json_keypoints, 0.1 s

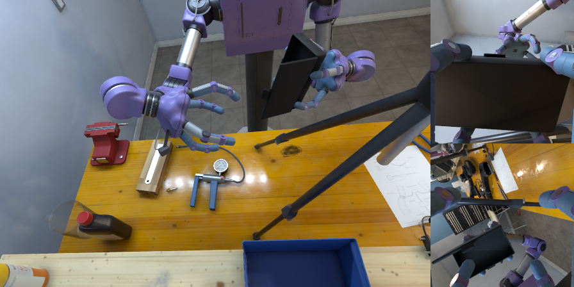R 661 -196 372, 6 88 -47, -92 -14 -38, 149, tips 0 -88 179, 81 0 179, 0 81 179, -80 0 179. L 526 29 380, 33 -90 29, -64 -44 -64, 142, tips 0 83 180, 78 10 180, -4 -79 180, -81 -8 179. Camera 1064 -162 895, -54 -9 -84, 4 99 -14
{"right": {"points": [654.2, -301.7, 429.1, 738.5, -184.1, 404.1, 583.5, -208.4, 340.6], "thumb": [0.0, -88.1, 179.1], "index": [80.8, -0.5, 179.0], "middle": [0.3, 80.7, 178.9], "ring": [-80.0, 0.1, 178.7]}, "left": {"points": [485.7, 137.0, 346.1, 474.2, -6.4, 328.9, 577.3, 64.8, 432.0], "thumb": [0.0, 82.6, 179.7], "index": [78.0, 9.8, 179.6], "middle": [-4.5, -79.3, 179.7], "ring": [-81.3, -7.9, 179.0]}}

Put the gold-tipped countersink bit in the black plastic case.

{"right": {"points": [658.7, -314.2, 410.8, 746.8, -214.7, 360.6, 597.2, -211.5, 334.3], "thumb": [0.0, -79.6, 179.1], "index": [68.8, -0.5, 178.9], "middle": [0.3, 68.8, 178.9], "ring": [-68.0, 0.1, 178.7]}, "left": {"points": [485.7, 136.6, 346.7, 478.8, -3.6, 334.1, 572.6, 61.4, 428.2], "thumb": [0.0, 63.3, 179.0], "index": [49.1, -0.4, 176.6], "middle": [2.3, -48.3, 176.6], "ring": [-47.4, -1.7, 176.0]}}
